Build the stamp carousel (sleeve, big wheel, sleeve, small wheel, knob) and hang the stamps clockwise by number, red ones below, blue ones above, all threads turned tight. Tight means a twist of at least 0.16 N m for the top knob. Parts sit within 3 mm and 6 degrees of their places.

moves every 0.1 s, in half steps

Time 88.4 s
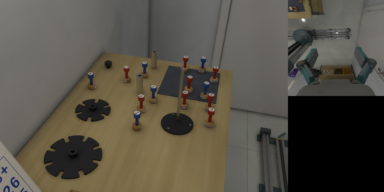C536 R630547583500600500528500596096e633499559

hold
R491504495
R480512487500498498500
R454526469499496496500
R427540451499492492500
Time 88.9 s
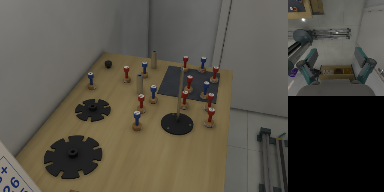C536 R628549581501600500527500596096e630501558

R405552436496490490500
R391558427496488488500
R386560423496488488500
R384562422498488488500
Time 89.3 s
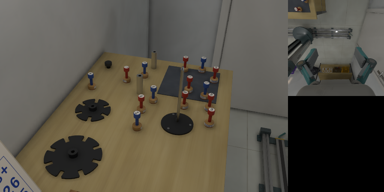C536 R612557571506600498521500598096e613508548

R384564422498488488500
R384564420498488488500
R384564420498488488500
R384562420498488488500
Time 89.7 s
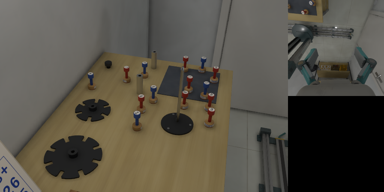C536 R594567558513599498515500599096e594518536

R382564422498488488500
R382564422498488488500
R382562422498488488500
R384564420498488488500
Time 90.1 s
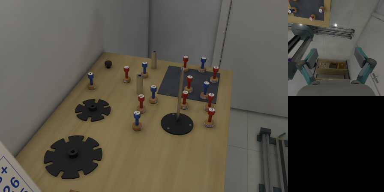C536 R576577546520598499509500600096e575527525

R384562420498488490500
R384564420498488490500
R384564420500488488500
R382564422500488488500
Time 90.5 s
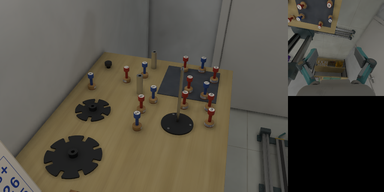C536 R558587533526597499502500600096e556537513

R384562422500488488500
R386562423500488490500
R400554433501490492500
R420542446499492492500
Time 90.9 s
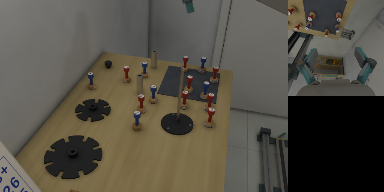C536 R540597521532595502496500600096e538546501

R448526466499494496500
R473514482
hold
hold
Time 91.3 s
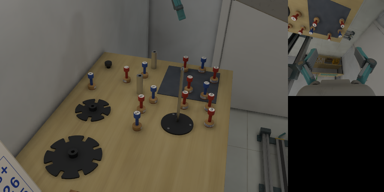C536 R534600517534594502493500600096e531550497

hold
R500502500500500500460
R495510505499500506460
R489520510499498516460
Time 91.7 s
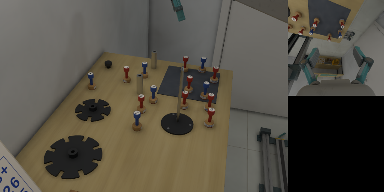C536 R534600517534594502493500600090e531550497

R477542522497494533460
R465562532496490549464
R454582542494488564500
R447594547491486572500
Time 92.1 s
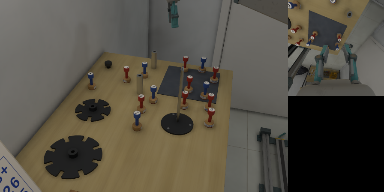C536 R529609521513599501489500599042e538555501

R444600552490486577500
R442602552488486579500
R444598552488486577500
R447592549488488573500
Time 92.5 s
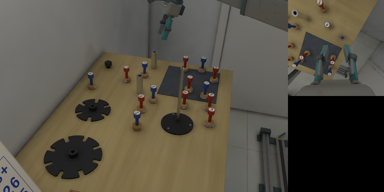C536 R520625529473596494481501598042e550570512

R458572539489490558500
R470554529491494542500
R482530517496496525500
R491514508498498512500
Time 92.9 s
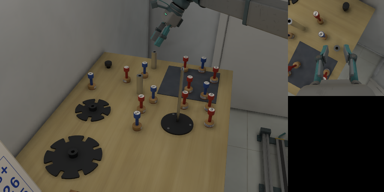C536 R514635534448585487476500597042e556584520

R498506502
hold
hold
R500500500
R500504500
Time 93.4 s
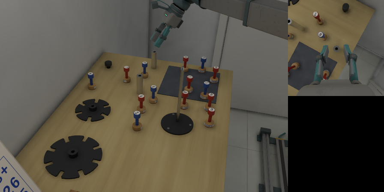C536 R514635534447584487476500597042e557585520

R498526500
R498552500
R498572500
R498576502
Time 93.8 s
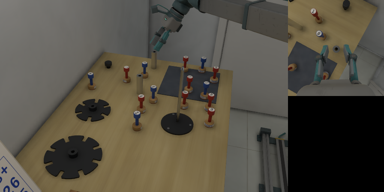C536 R514641534447584487476500597042e557591520

R500560502
R500540500500500500472
R502522500
R500512500
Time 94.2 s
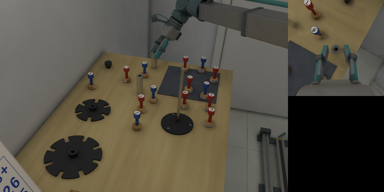C536 R514649534447584487476500597042e557598521

hold
hold
R500500500
hold
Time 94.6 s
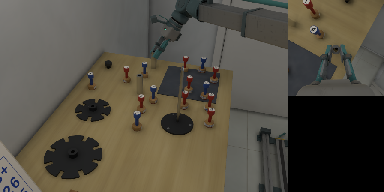C536 R514650535447584487476500597022e557598521

hold
hold
R500500500500500500490
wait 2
R500486498
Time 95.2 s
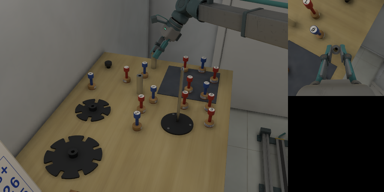C536 R514650535447584487476500597021e557598521

R501468492
R503444469
R505426442
R507416416
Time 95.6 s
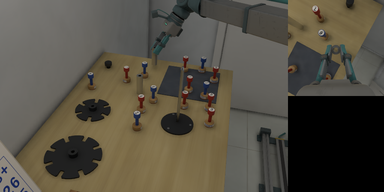C536 R514641530447584487476500597021e557592517

R506410400
R505408394
R507408392
R507408392
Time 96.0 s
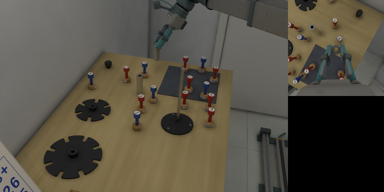C536 R515629515447584487476500597021e559580502

R508408389
R506408390
R507406392
R506408390
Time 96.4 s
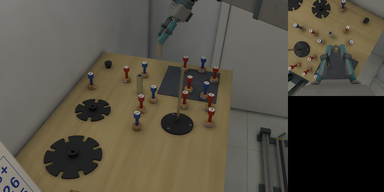C536 R517612496447584487476500597021e561567485

R508410389
R512414387
R515420382
R521428379
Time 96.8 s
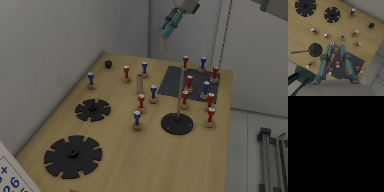C536 R518599478447584487476500597021e564556469

R524440375
R532454371
R537464368
R544478369
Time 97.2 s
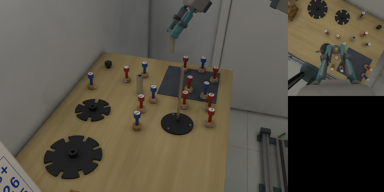C536 R523592458447584487476500597021e569549450

R545488375
R538498399
R529502426
R517502457
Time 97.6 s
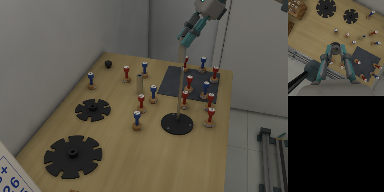C536 R529591443447584487476500597021e577548434

hold
hold
hold
hold
R502508500
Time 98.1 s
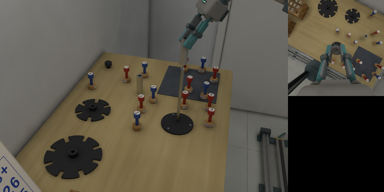C536 R530591441447584487476500597021e578549432

R502518498
R502526498
R500532500
R500538500
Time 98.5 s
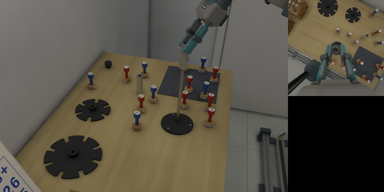C536 R530595441447584487476500597021e578551432

R500548500
R500570500
R500588500
R500606500
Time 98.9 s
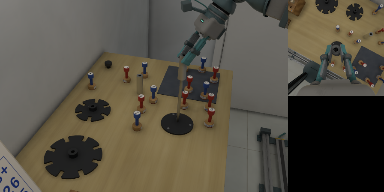C536 R530606441447584487476500597021e578559432

R502612500
R502614500
R502614500
R500616500
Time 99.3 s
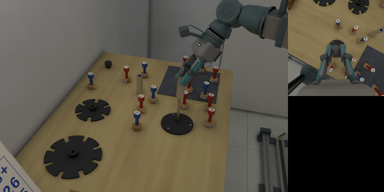C536 R530624441447584487476500597021e578574431

R500614500
R500610500
R502602500
R502580500
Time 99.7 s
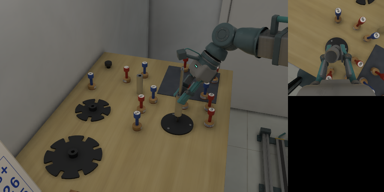C536 R530641441447584487476500597021e578588432

R502556500
R500530500
R500514500500500500517
hold
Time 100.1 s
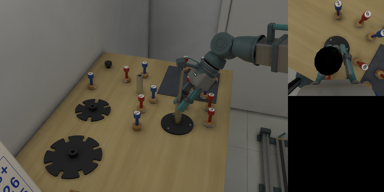C536 R530646441447584487476500597025e578593432

hold
hold
hold
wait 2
R506486501500500500507
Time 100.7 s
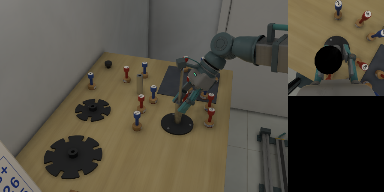C536 R530646441447584487476500597039e578594432

R511468504
R505434503
R488406502
R465386498
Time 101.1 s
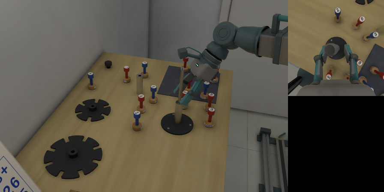C536 R530636442447584487476500597046e579587432

R443382489
R419396475
R398418460
R382446446
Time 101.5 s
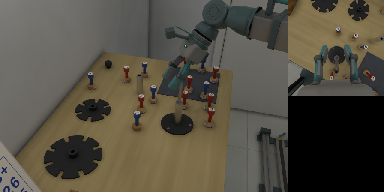C536 R518621438447584487476500597046e570574430

R372470436
R369486430
R369494428
R369496428
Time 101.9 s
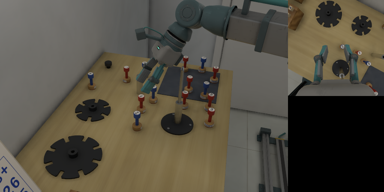C536 R498618427447584487476500597046e552571423

R371500430
R371510430
R371524432
R374542437
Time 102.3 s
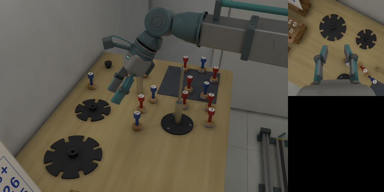C536 R478620416447584487476500597046e533571415

R377558443
R386574450
R394588456
R407602464
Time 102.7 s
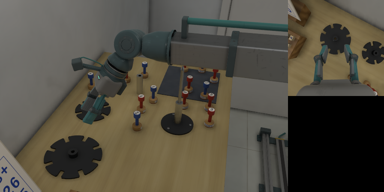C536 R460631408447584487476500597046e516580408

R419606473
R440594481
R458572489
R477544494
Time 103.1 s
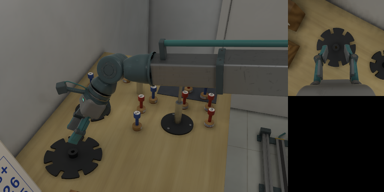C536 R451645405447584487476500597046e505593406

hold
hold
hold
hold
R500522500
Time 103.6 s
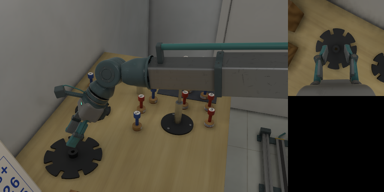C536 R449647405447584487476500597046e503596405

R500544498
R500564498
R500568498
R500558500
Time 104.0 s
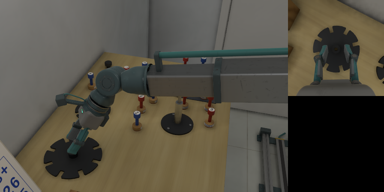C536 R449655405447584487476500597046e503602405

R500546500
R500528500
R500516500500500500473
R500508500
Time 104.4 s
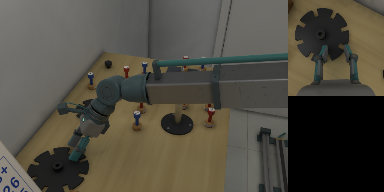C536 R449661405447584487476500597046e503608405

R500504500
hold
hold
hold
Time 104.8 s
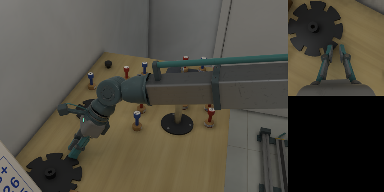C536 R449661405447584487476500597019e503608405

hold
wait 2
R500488498500498500527
R497476496500494500500
R490466485500484500500
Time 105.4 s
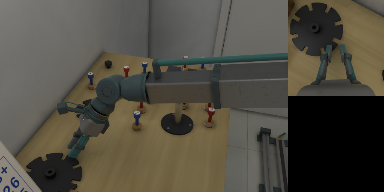C536 R449659404447584486474500597028e503607405

R481464473500476500500
R471466460500466500500
R466466451500460500500
R463468445500456500500
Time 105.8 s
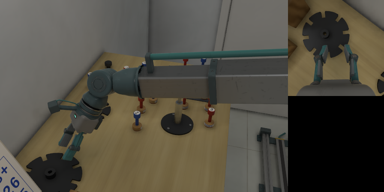C536 R445654398450584477458500591046e498602405

R462468443500454500500
R462470443500454500500
R463470447500458500500
R471476456500466500500
